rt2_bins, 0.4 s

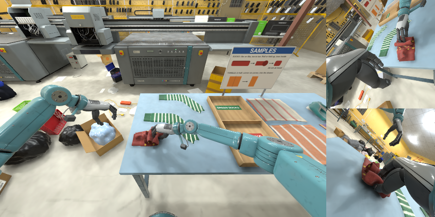R 506 38 843, 13 42 -90, 26 86 43, 16, tips 15 29 124, 21 59 125, 4 61 125. L 515 279 972, 0 0 -100, -68 73 0, 46, tips 15 -16 125, 21 -77 125, 5 -77 125. Base. Head 0 42. Camera 146 0 1384, 74 0 -67, 0 -100 0

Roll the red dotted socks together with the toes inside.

0 128 129 128 139 125 127 255 128 129 128 128 123 128 128 123 128 128 128 128 128 128 128 132 128 128 128 128 128 128 128 128 128 128 128 128 128 128
